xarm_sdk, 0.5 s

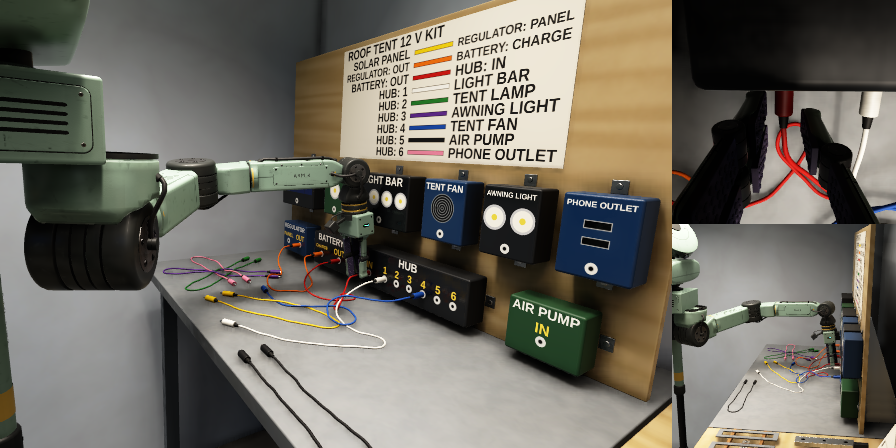R 814 235 70, 15 0 -99, 0 -100 0, 24. Base. Camera 176 -541 350, 58 80 -16, 81 -58 5
arm.set_servo_cartesian([813.9, 235.3, 70.0, 179.9, -8.4, -0.3])
arm.set_gripper_position(168)
base.move(0.0, 0.0, 0.0)

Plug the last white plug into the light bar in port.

arm.set_servo_cartesian([724.7, 234.0, 96.3, 179.9, -9.0, 16.6])
arm.set_gripper_position(381)
base.move(-0.1, 0.0, 0.0)
